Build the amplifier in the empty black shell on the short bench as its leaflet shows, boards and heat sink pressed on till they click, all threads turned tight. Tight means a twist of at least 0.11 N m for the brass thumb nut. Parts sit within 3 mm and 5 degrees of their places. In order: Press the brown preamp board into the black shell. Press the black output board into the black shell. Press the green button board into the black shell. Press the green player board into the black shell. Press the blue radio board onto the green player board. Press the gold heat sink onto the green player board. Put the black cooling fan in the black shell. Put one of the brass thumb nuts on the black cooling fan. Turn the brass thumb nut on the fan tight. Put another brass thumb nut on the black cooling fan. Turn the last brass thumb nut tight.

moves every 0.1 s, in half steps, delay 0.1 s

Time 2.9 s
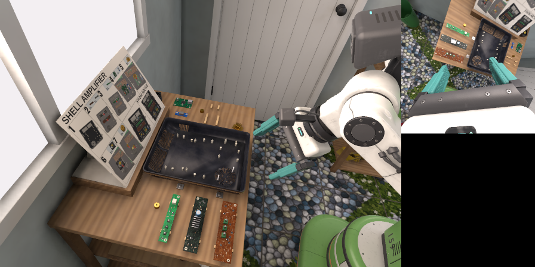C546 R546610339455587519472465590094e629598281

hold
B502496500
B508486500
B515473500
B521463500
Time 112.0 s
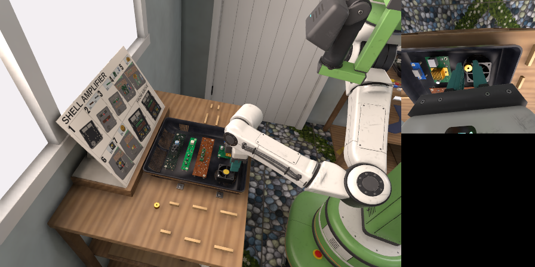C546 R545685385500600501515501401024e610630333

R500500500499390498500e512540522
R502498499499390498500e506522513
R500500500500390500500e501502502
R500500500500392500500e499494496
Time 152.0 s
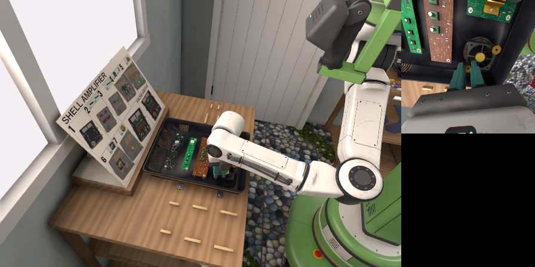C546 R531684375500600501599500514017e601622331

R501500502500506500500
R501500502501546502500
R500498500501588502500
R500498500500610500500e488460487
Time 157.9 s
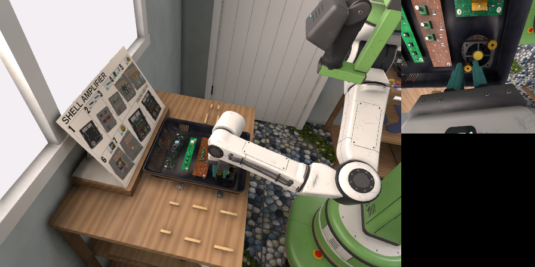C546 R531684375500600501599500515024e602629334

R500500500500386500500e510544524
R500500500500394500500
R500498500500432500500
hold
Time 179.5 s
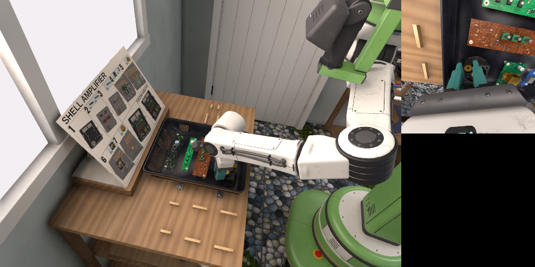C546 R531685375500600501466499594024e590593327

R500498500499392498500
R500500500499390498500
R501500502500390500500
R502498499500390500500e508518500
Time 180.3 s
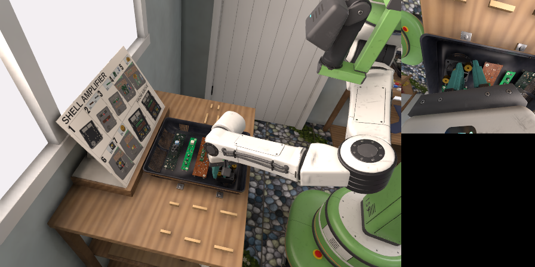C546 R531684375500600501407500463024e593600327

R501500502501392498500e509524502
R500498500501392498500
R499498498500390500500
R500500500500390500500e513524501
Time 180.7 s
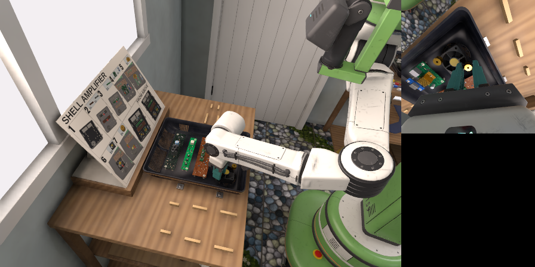C546 R531684375500600501462501407024e596606327

R501500502499392498500
R500500500499392498500
R500500500500390500500
R500500500500390500500e512530505
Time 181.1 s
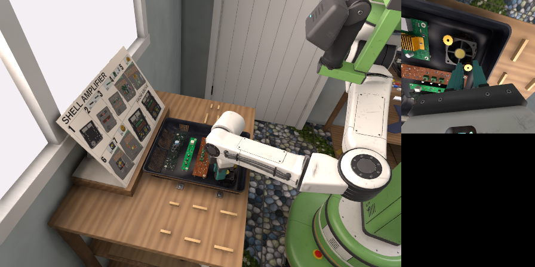C546 R531684375500600501540501408024e598613328

R500500500500390500500
R500498500499392498500
R501498502501392498500e511536511
R500500500500398500500
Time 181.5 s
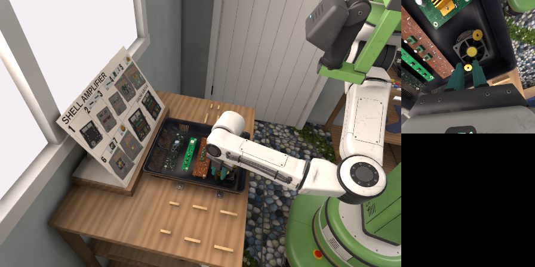C546 R531684375500600501594500465024e600620330

R502500499500434500500
hold
R500500500
R500500500500500500484
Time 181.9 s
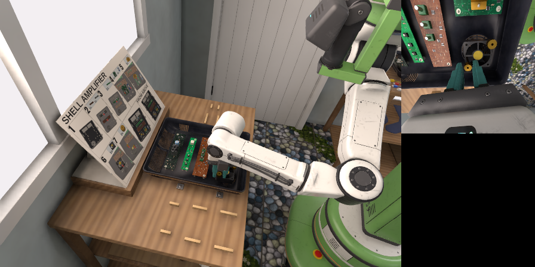C546 R531684375500600501600500494024e601623331

hold
hold
hold
hold
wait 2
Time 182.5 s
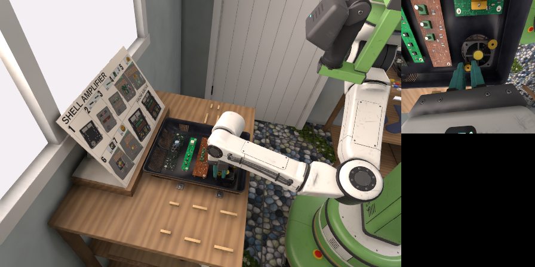C546 R531684375500600501600500494017e601623331

hold
R500500500500540500500e492478492
R500500500498578501500
R500500500499594502500
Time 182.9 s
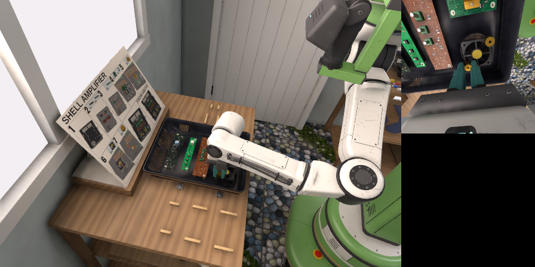C546 R531684375500600501594500467017e600619330

R500500500501596502500e491466490
R500500500500596500500
R500500500500594500500
R500500500499594502500
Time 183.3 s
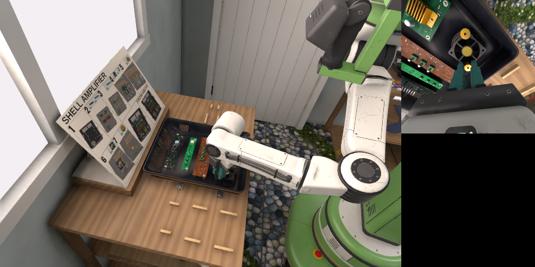C546 R531684375500600501551501414017e598613328

R500500500499596502500e490470494
R500500500500596500500
R500500500500596500500
R500498500500596500500
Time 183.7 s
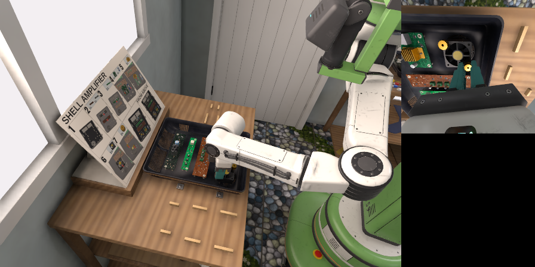C546 R531685375500600501483501402017e596607327

R500498500498588501500e489474497
R500498500501556502500
hold
hold
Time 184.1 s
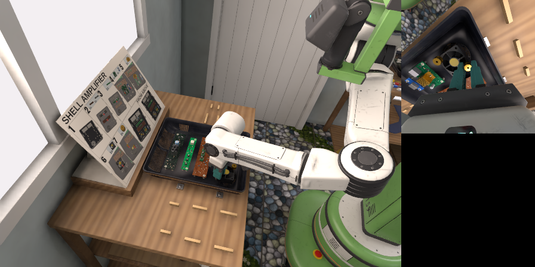C546 R531685375500600501444501417017e595604327

R500498500498500501500
hold
hold
R500498500500516500500
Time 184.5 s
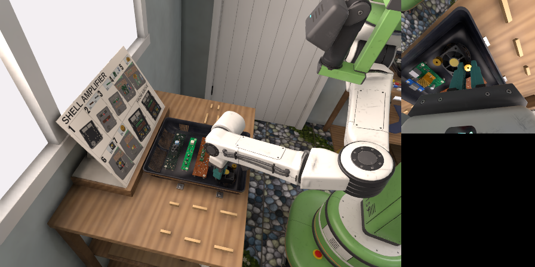C546 R531685375500600501444501417017e595604327

R500498500500530500500
R500498500500538500500
R500498500500538500500
R500498500500538500500e494486500
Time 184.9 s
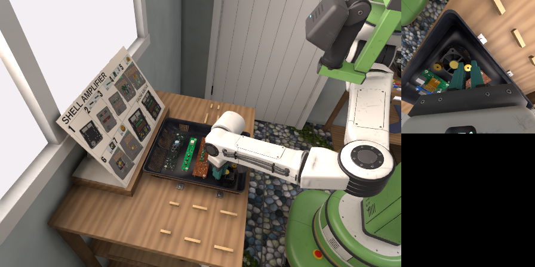C546 R531685375500600501425501434017e594603327

R500498500500538500500
R500498500501538502500
R500498500501536502500
R500498500500536500500
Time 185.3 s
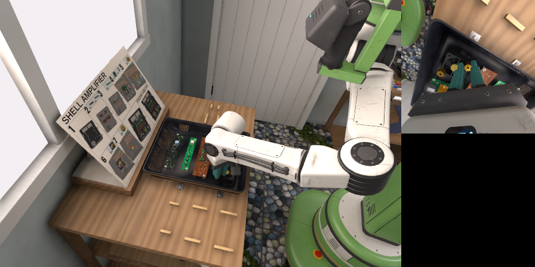C546 R531685375500600501410500457017e593601327

R500498500500538500500
R500498500500538500500
R500498500500538500500e494486500
R500498500498538501500
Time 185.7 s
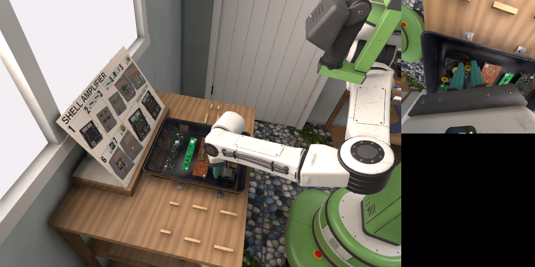C546 R531685375500600501401500484017e592599327

R500498500499538502500
R500498500501536502500
R500498500500536500500
R500498500500538500500
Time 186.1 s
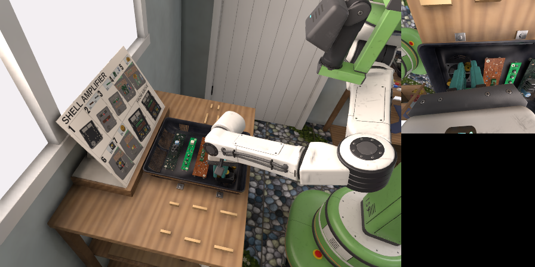C546 R531685375500600501401500511017e592598327

R500498500500538500500
R500498500500538500500
R500498500501538502500e496490501
R500498500501538502500
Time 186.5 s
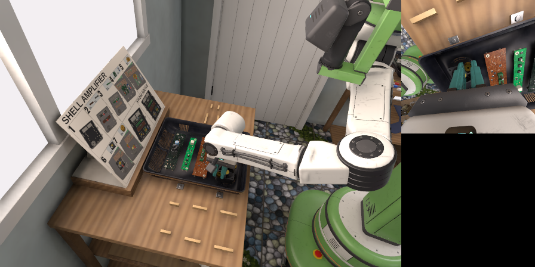C546 R531685375500600501408500539017e591596327

R500498500500536500500
R500498500500536500500
R500498500500534500500
R500498500500522500500
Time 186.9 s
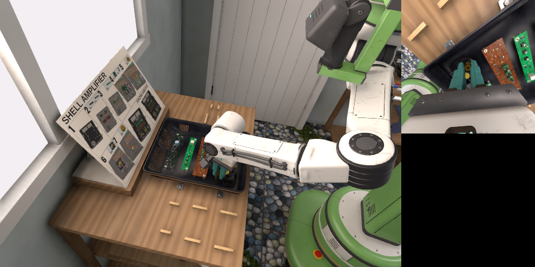C546 R531685375500600501421500562017e590595327

hold
hold
R500498500501516502500
R500498500501532502500
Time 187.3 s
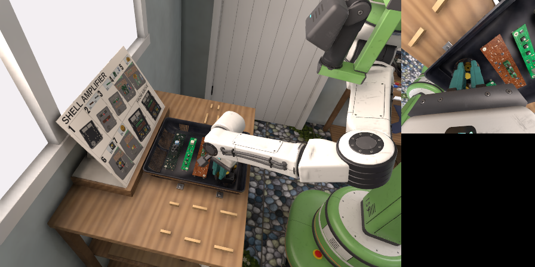C546 R531685375500600501427499568017e590595327

R500498500500538500500e494490502
R500498500500538500500
R500498500500538500500
R500498500500536500500
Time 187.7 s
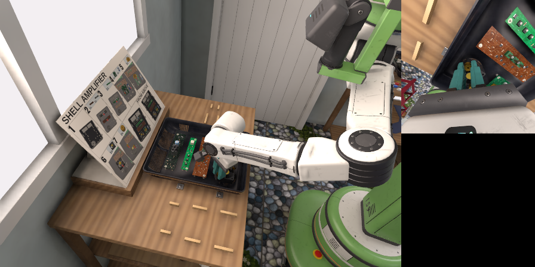C546 R531685375500600501448499586017e590593327

R500498500501536502500
R500498500501538502500
R500498500500538500500e494490502
R500498500500538500500
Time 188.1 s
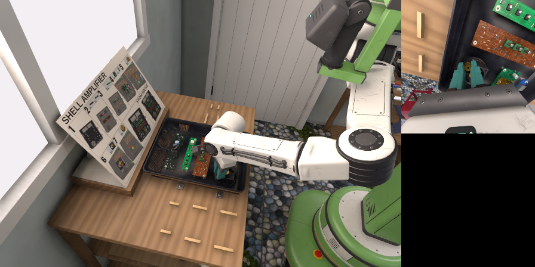C546 R531685375500600501474499596017e589592327

R500498500500538500500
R500498500500538500500
R500498500501536502500
R500498500501536502500
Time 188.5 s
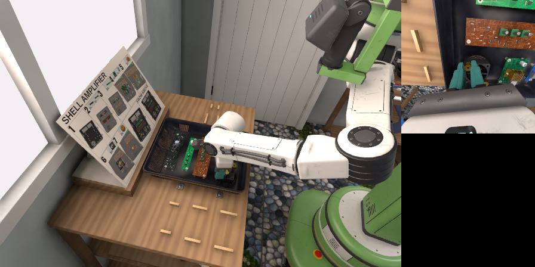C546 R531685375500600501501499600017e589591327

R500498500500538500500
R500498500500536500500e504506499
R500498500500522500500
hold
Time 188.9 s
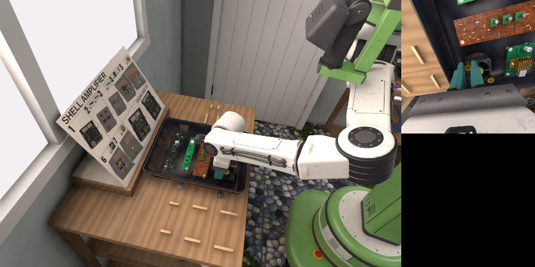C546 R531685375500600501525499597017e589592327

hold
R500498500500500500510
R500498500500500500507
hold
hold
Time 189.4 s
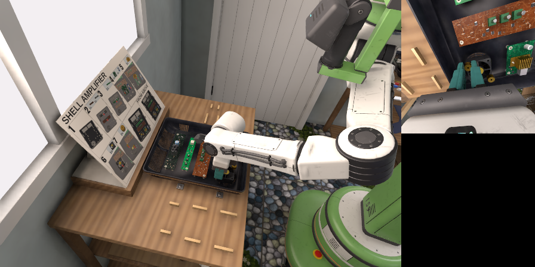C546 R531684375500600501525499597026e589592327

R500500500500492500500
R500500500500458500500
R500500500500420500500
R500500500500402500500e506510498
